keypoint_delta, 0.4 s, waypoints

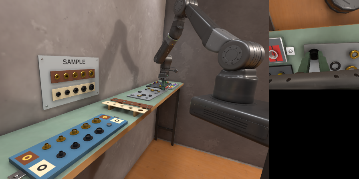R 241 220 1097, 0 100 0, -46 0 -89, 20. Base. Camera 244, 1 22 98, 100 -5 0

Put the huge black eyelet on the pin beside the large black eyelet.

R499489499491500482509500517 B500500500
